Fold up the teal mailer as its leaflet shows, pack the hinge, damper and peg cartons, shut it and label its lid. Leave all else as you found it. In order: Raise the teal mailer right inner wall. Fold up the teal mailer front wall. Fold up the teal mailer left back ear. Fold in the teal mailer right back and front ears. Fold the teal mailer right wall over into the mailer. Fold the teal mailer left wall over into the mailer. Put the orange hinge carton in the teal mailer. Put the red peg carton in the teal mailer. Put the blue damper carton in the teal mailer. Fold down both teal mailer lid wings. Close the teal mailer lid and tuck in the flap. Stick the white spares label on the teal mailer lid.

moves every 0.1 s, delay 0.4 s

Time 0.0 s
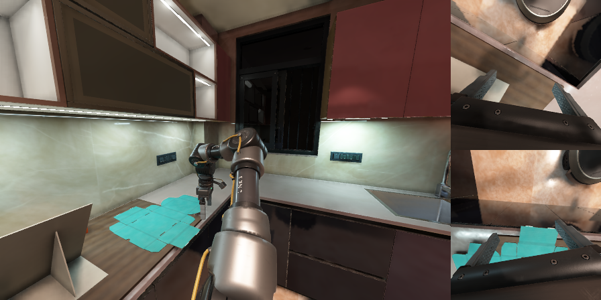C508 R473598416500600500489500401110e514514370 L382584252500600500489500401110e426503200 E417509

hold
E509504
E532516
E564532
E597549
E624562
E638569
E639569
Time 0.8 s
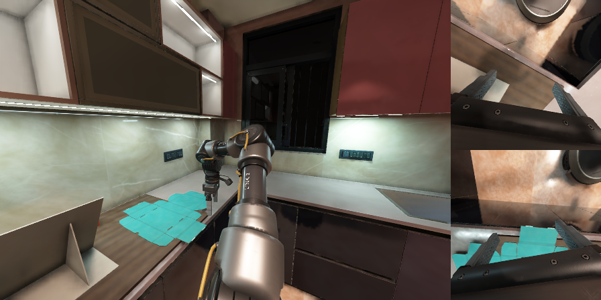C510 R486597417500600500483500402110e524514368 L384584260500600500483500402110e425502205 E421510

E626563
E601550
E565533
hold
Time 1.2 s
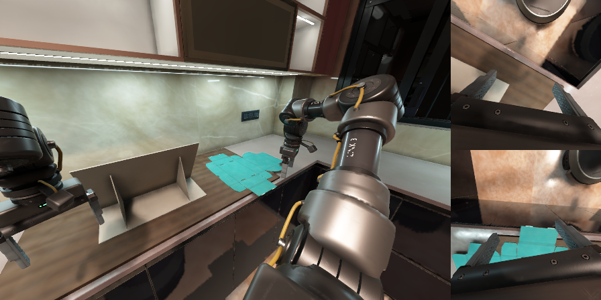C525 R582591399500600500437500423110e591508338 L415577313500600500436500423110e424496244 E451525

hold
hold
hold
hold
